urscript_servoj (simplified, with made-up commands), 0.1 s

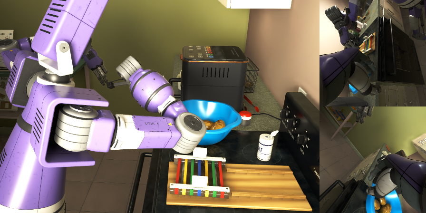R joints 90 14 -63 126 47 -91 29, 389 105 220, 32 -2 -95, 46 88 14, 16, tips 15 32 124, 23 63 126, 7 62 125, -10 41 66. L joints 82 107 -56 110 138 -74 -100, 339 388 239, 42 -3 -91, 7 100 0, 42, tips 15 -18 125, 23 -75 126, 6 -75 126, -10 -40 66. Torso joints 488. Base. Camera -136 -852 693, 49 77 -41, 84 -54 0
right: servoj([1.5773, 0.2434, -1.1034, 2.2000, 0.8195, -1.5921, 0.5106])
right: rq_move(213)
right: set_thumb([0.015, 0.032, 0.124])
right: set_index([0.023, 0.063, 0.126])
right: set_middle([0.007, 0.062, 0.125])
right: set_ring([-0.010, 0.041, 0.066])
left: servoj([1.4348, 1.8604, -0.9751, 1.9138, 2.4116, -1.2898, -1.7529])
left: rq_move(144)
left: set_thumb([0.015, -0.018, 0.125])
left: set_index([0.023, -0.075, 0.126])
left: set_middle([0.006, -0.075, 0.126])
left: set_ring([-0.010, -0.040, 0.066])
set_torso([0.488])
set_base([0.000, 0.000, 0.0000])

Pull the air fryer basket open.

right: servoj([1.5799, 0.2387, -1.1059, 2.1944, 0.8187, -1.5924, 0.5105])
left: servoj([1.4352, 1.8589, -0.9772, 1.9071, 2.4129, -1.2924, -1.7582])
left: rq_move(143)
left: set_thumb([0.015, -0.019, 0.125])
set_base([0.001, 0.003, -0.0034])
